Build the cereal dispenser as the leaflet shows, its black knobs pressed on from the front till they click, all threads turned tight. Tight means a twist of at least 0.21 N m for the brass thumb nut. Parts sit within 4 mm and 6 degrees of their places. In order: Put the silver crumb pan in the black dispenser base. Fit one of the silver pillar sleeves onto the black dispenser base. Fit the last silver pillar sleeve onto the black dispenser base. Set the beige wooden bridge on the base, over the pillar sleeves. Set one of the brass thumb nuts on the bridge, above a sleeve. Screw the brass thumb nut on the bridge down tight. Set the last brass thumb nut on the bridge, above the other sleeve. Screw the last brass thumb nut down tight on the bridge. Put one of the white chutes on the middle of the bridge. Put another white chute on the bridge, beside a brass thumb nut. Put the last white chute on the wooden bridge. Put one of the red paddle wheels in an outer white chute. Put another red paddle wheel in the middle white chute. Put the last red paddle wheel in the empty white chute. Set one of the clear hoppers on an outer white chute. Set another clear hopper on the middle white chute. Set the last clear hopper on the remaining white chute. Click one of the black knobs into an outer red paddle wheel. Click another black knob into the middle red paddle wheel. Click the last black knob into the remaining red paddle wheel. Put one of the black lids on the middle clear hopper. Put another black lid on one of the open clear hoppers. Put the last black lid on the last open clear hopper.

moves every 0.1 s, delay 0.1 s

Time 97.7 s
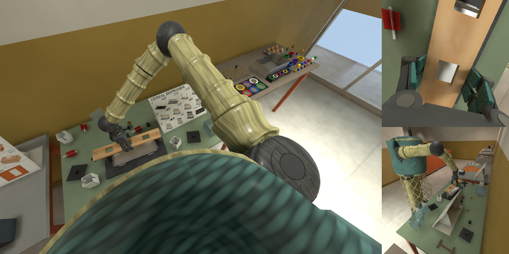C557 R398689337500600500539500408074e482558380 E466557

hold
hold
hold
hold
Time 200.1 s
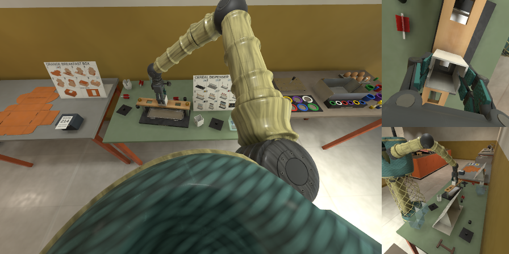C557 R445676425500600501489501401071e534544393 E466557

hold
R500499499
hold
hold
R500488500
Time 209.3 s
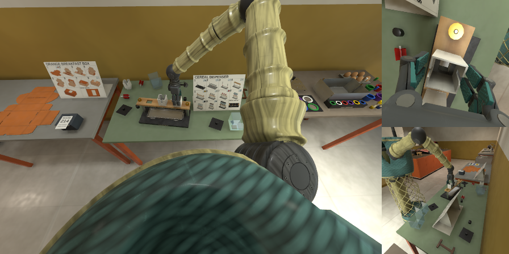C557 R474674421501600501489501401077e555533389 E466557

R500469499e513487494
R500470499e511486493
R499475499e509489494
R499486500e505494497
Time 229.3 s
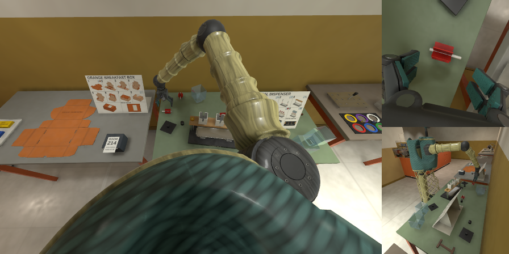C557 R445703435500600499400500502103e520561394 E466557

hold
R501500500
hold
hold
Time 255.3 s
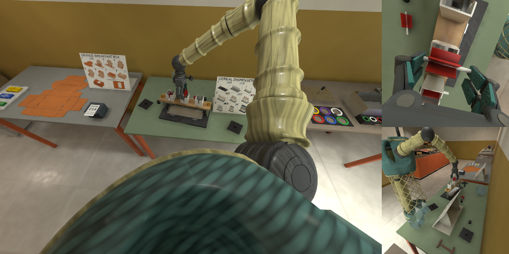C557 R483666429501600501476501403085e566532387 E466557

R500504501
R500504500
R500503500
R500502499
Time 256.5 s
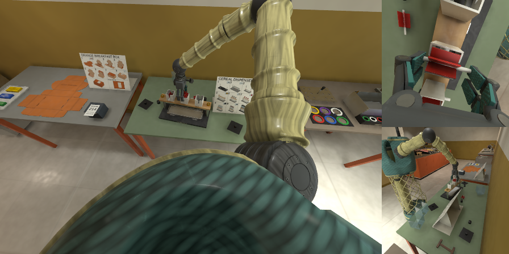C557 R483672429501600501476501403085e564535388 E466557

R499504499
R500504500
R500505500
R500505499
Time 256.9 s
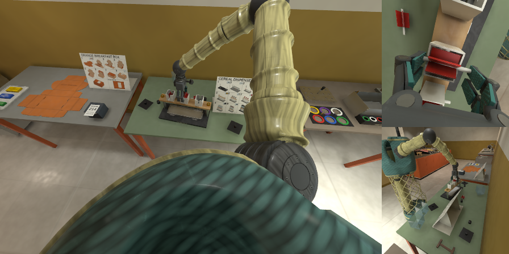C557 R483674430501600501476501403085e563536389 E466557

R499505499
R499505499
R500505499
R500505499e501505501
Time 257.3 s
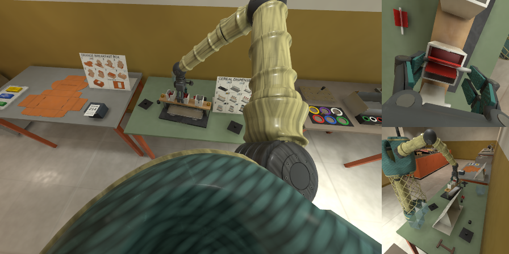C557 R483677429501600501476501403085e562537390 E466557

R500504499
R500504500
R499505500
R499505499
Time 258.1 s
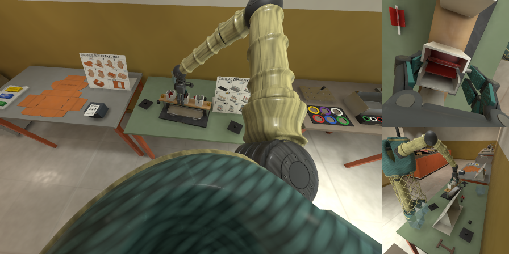C557 R483681429501600501476501403085e560540391 E466557

R500499500
hold
hold
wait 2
R499500500500500500515
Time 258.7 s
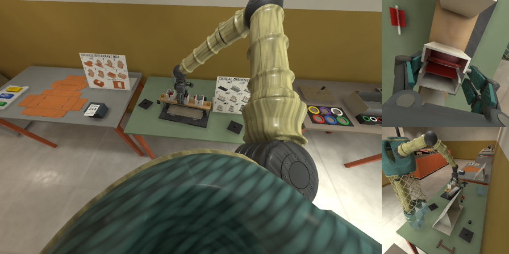C557 R483681429501600501476501403085e561540390 E466557

hold
hold
hold
hold
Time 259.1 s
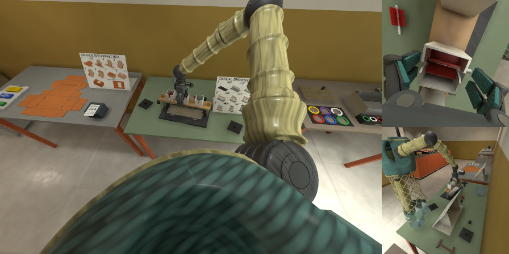C557 R483681430501600501476501403100e561540390 E466557

hold
hold
hold
hold
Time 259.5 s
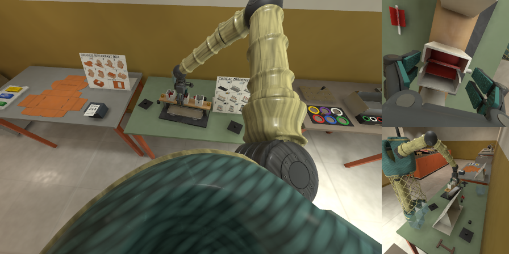C557 R483681430501600501476501403100e561540390 E466557

R500486499
R501473501
R506466510500504500500
R514467521500510500500e519492494
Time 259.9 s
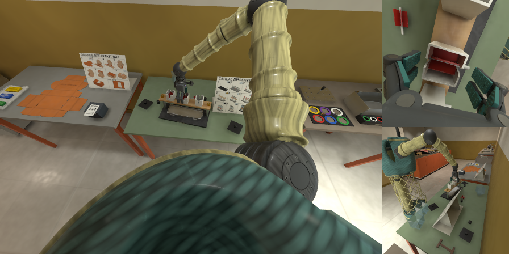C557 R483675430500600501476501403100e563536389 E466557

R522479536499520500500e518499496
R529494548499528500500e509507500
R530503551500533500500e503511503
R528507547500535500500e498514505
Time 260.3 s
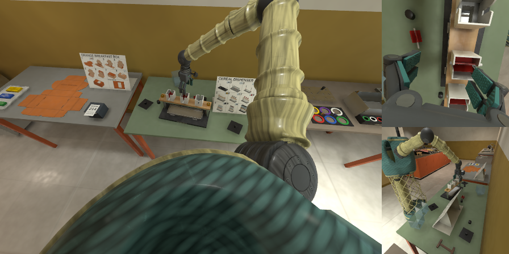C557 R492666445500600500449500414100e569535388 E466557

R526513543501536500500e492517507
R523521540501535500500e488521508
R520533535501535499500e484528510
R517544528501535499500
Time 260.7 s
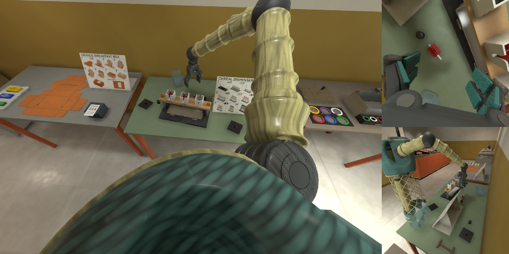C557 R504672465500600499412499452100e566543391 E466557

R512552520501533500500
R507554513501530500500
R503549506501522499500
R501539502501513499500e486529504
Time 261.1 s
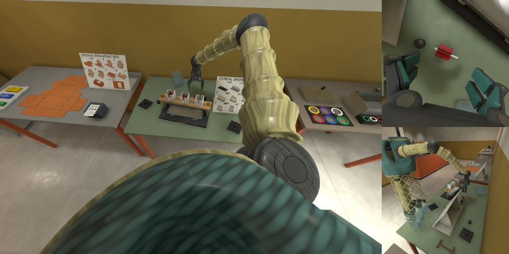C557 R511693474500600498400500501100e557559394 E466557

R500522500501506500500
hold
hold
hold
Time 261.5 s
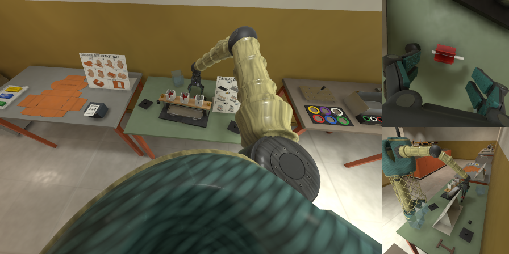C557 R511704475500600499401500514100e553567395 E466557

hold
hold
R499514499500497500500
R498528498500494500500
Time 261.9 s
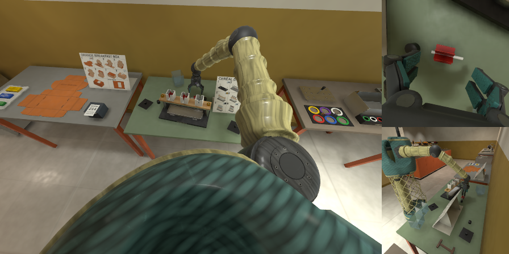C557 R511704475500600499401500513100e554567395 E466557

R497533498500495500500
R498530500
R499523500501499500500
R499515499
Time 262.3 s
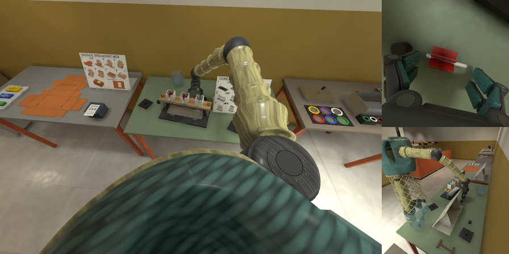C557 R511717475500600499400500507100e549577396 E466557

R500507499
R500502499
hold
R500499499500500500480
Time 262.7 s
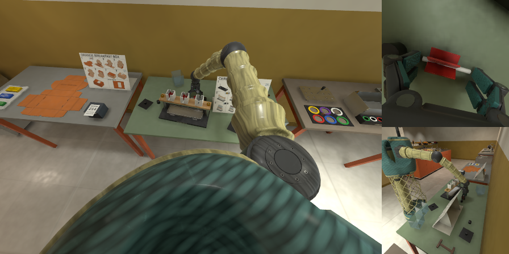C557 R510721475500600500400500506100e548581396 E466557

hold
hold
hold
hold
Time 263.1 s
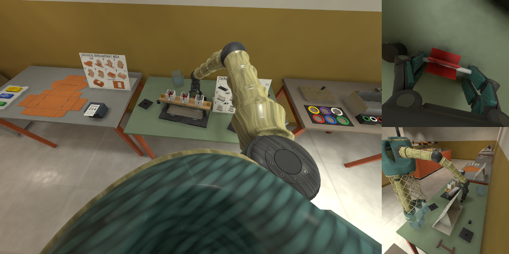C557 R510721475500600500400500506085e548581396 E466557

hold
R500485499e507490501
R500469499500498500500
R500453498500490500500
R499443495500482500500
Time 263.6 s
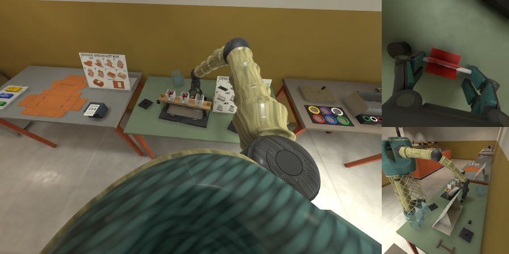C557 R510715474500600500400500505085e551575396 E466557

R500436491500476500500e526453495
R500435487499472499500e530454491
R501436481499469499500e533456488
R501439474499467500500e536458485
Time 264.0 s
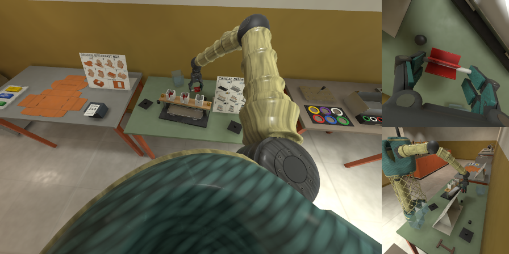C557 R510689471500600501404500471085e562555393 E466557

R501446464499467500500e539462482
R501453455499467499500e540466480
R501464446499467499500e539473480
R501475440499468499500e538479480
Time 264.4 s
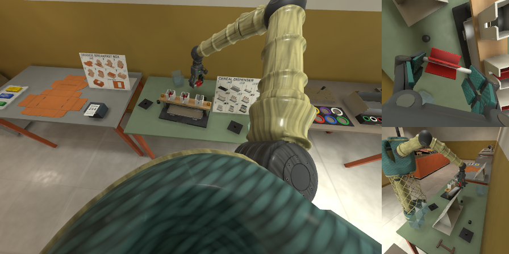C557 R511666457500600501429501429085e579538386 E466557

R502487438499472499500e533486482
R502496443498476500500e526493486
R501507456498482500500e515499493
R500514471499489500500e505504499
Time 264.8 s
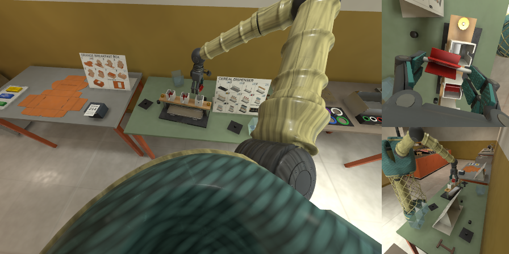C557 R511659431500600502465502406085e593531378 E466557

R499517484500494499500e499505502
R499515493
R500508497
hold
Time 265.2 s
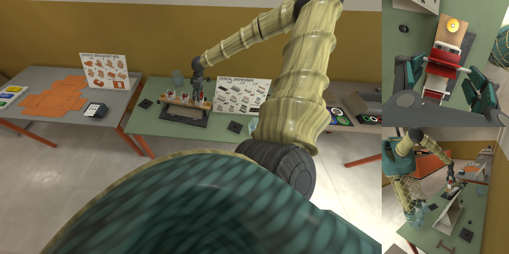C557 R511665423501600501476501403085e594532378 E466557

hold
hold
hold
R498501499
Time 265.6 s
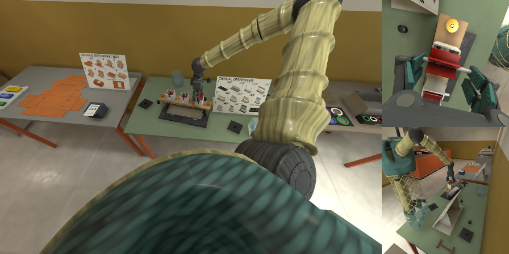C557 R512666423501600501476501403085e594532378 E466557

R498502499
R498503499
R499503499
R500503500
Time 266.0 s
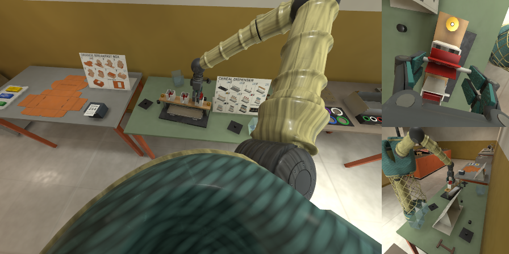C557 R511667422501600501476501403085e593532379 E466557

R500503500
R500503499
R500503499
R499504499
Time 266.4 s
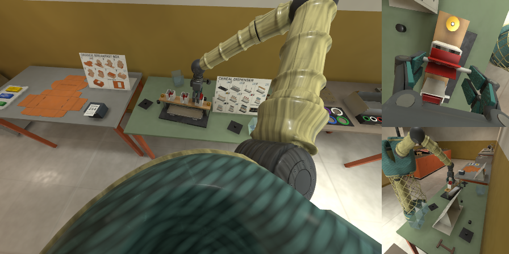C557 R511669422501600501476501403085e592533379 E466557

R499504500
R500505500
R500505499
R500505499
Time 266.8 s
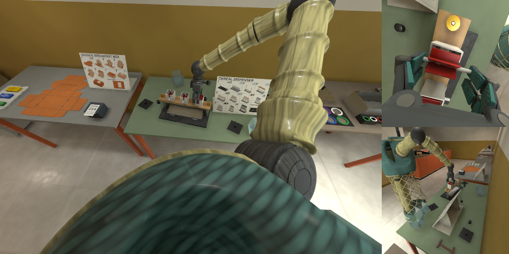C557 R511671423501600501476501403085e591534380 E466557

R499504499
R499504500
R499505500
R500505499
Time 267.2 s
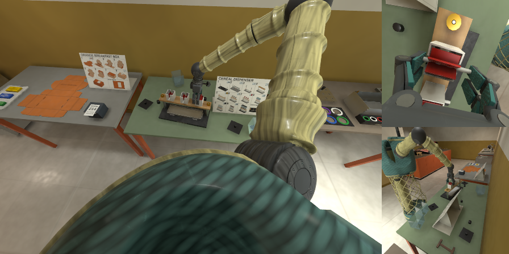C557 R511673423501600501476501403085e590535381 E466557

R500505499
R499504499
R499504499e502504501
R499504499
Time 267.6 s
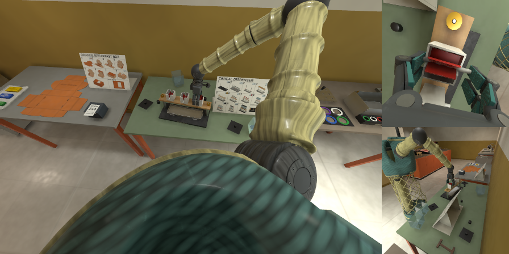C557 R511676423501600501476501403085e589535382 E466557

R500505499
R500505500
R500505500
R500505499
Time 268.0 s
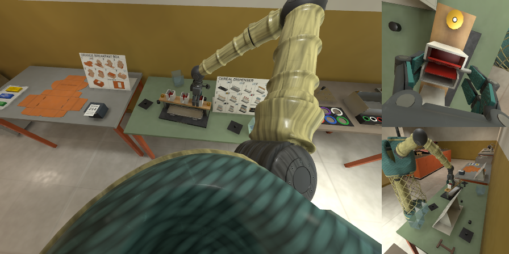C557 R511678423501600501476501403085e588537382 E466557

R500505499
R500504500
R499504500
hold
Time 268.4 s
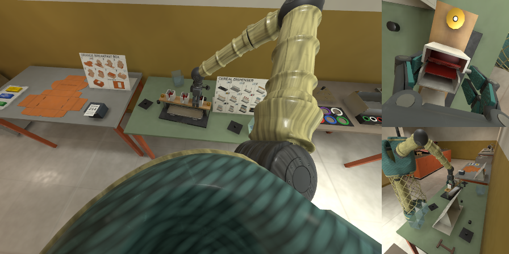C557 R511681423501600501476501403085e587538383 E466557

R500501499
hold
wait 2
R500500500500500500515
hold
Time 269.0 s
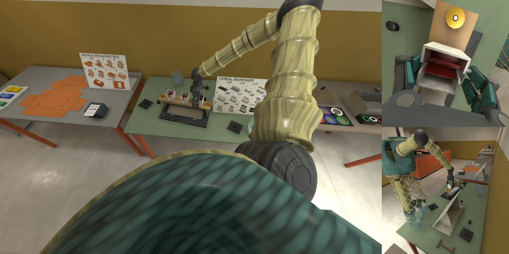C557 R511681422501600501476501403085e587539383 E466557

hold
hold
hold
hold
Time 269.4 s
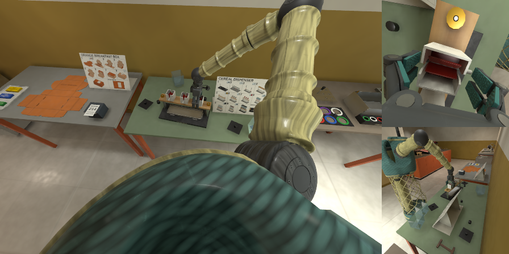C557 R511681423501600501476501403100e587539383 E466557

R499486499
R499472499e514489491
R499463499
R500465498
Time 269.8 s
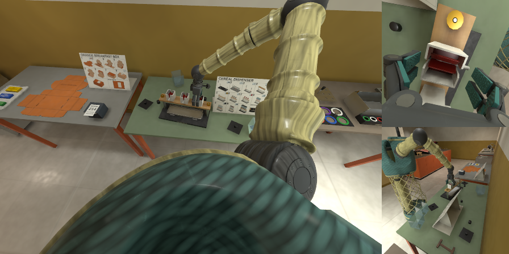C557 R511675422501600501476501403100e590536381 E466557

R500478499
R499493500
hold
hold
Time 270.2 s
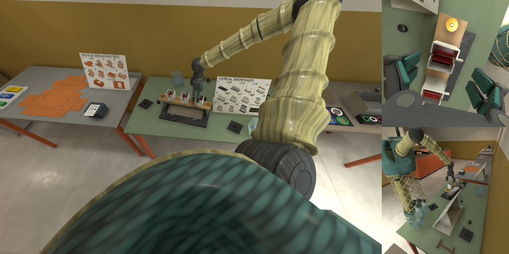C557 R511666423501600501476501403100e593532379 E466557

B500500499
B500500493
B500500481
R501500500 B500500468
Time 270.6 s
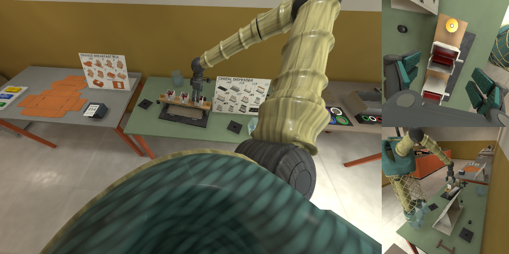C557 R511666422501600501476501403100e593532379 E466557

R503500500 B500500456
R503499499 B500500445
B500500436
B500500431
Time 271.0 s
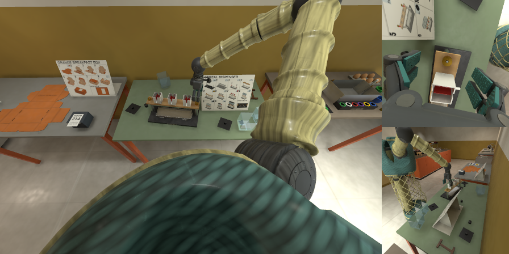C557 R512666422501600501476501403100e594532378 E466557

R500499499 B500500427
B500500426
B500500427
B500500432
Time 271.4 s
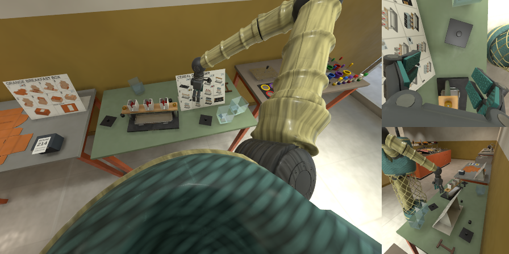C557 R512666423501600501476501403100e594532378 E466557

B500500439
B500500448
R498500499 B500500459
B500500471
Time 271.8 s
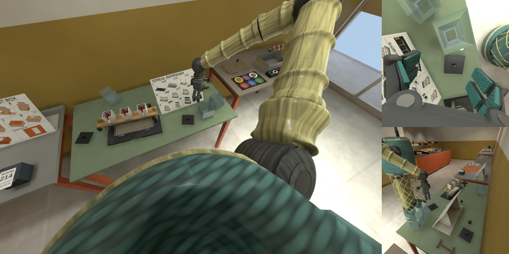C557 R512666423500600501476501403100e594532378 E466557

R498499500 B500500485
R496499500 B503500490
B510500481
R500501500 B518500464
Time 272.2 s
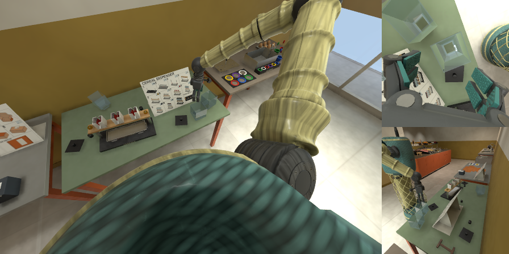C557 R511665423500600501476501403100e593532379 E466557

B524499451
R503501501 B525499448
B521499457
B513500473
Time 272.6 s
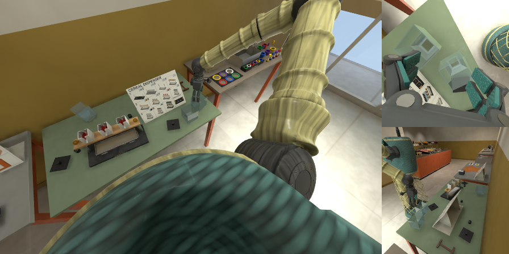C557 R511666422501600501476501403100e593532378 E466557

R497497497
R495497496
hold
hold
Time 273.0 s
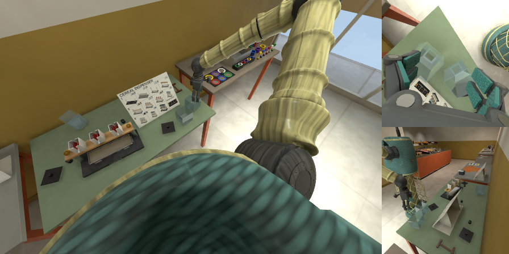C557 R510666422500600501476501403100e591531377 E466557

hold
hold
hold
hold
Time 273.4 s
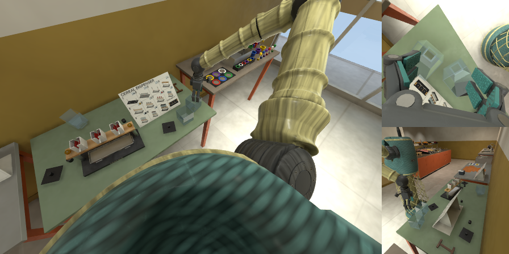C557 R511665423501600501476501403100e593531379 E466557

hold
hold
R496503506500490500512
R494508515500479500500
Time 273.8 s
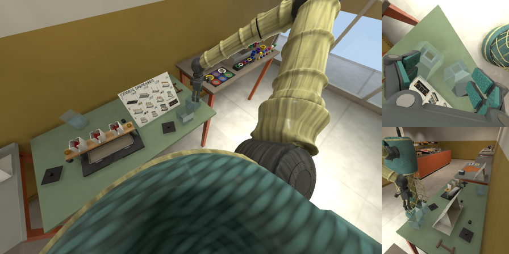C557 R511666422501600501476501403100e593531378 E466557

R494510518500473500500
R494509516500469500500e496513506
R494506513500468500500e497514506
R495506512501469500500e497512505
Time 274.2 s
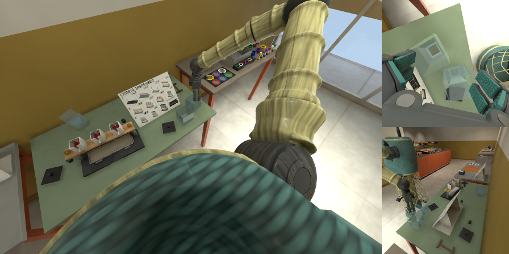C557 R508670429501600501515501401112e589536381 E466557

R494508513501469501500
R494510513500470500500
R495512513500471500500
R495514511500474500500
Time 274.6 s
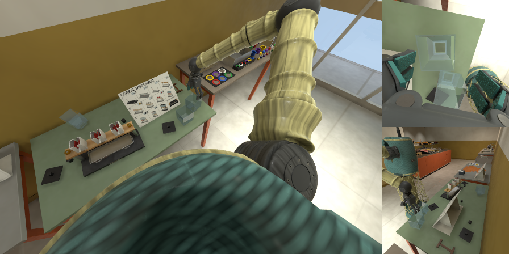C557 R506673435500600501558501419112e586541384 E466557

R496509506501484501500
R498502502
hold
hold
